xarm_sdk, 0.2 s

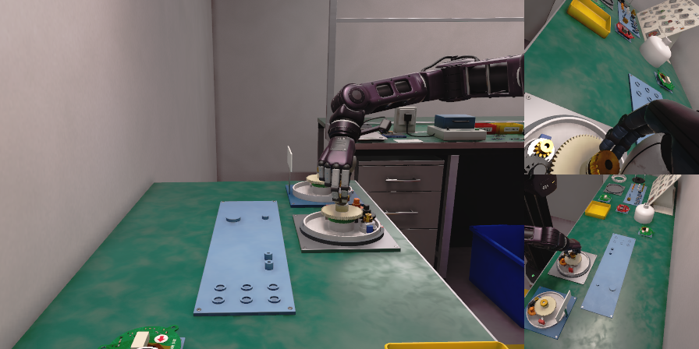R 424 -249 80, -1 -1 -100, 23 97 -1, 22, tips 12 22 104, 20 57 105, 5 58 105, -8 34 53, -18 33 48. Base. Camera 445 591 332, 16 -96 -24, -99 -16 -1
arm.set_servo_cartesian([424.1, -248.5, 79.7, -179.5, -0.3, 167.0])
arm.set_gripper_position(237)
arm.move_thumb(11.7, 22.0, 104.1)
arm.move_index(19.8, 56.7, 105.0)
arm.move_middle(5.4, 57.6, 104.9)
arm.move_ring(-8.3, 34.0, 52.7)
arm.move_little(-17.6, 32.7, 48.0)
base.move(0.0, 0.0, 0.0)

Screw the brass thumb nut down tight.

arm.set_servo_cartesian([423.7, -247.3, 80.3, -179.7, -0.2, 140.9])
arm.set_gripper_position(76)
arm.move_thumb(12.7, 27.8, 103.3)
arm.move_index(19.2, 54.1, 104.3)
arm.move_middle(5.4, 54.3, 104.4)
arm.move_ring(-8.3, 34.0, 50.7)
arm.move_little(-16.7, 32.7, 46.6)
base.move(0.0, 0.1, 0.0)
